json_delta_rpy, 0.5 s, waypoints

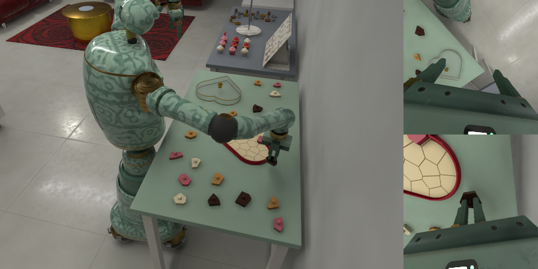R 493 -461 951, -1 -1 -100, 70 -71 0, 13. L 334 300 1220, 0 0 -100, 0 100 0, 110. Base. Camera -114 -1129 1842, 29 68 -67, 92 -38 1

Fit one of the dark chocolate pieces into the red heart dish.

{"right": {"position": {"x": -3.2, "y": 44.6, "z": 0.0}, "rotation": {"roll": -0.1, "pitch": 0.0, "yaw": -42.1}, "grip": 0.00}, "left": {"position": {"x": -0.1, "y": 0.0, "z": -0.1}, "rotation": {"roll": -0.1, "pitch": 0.1, "yaw": 0.1}}, "base": {"forward": 0.1, "left": -0.1, "turn_left": 0.0}}
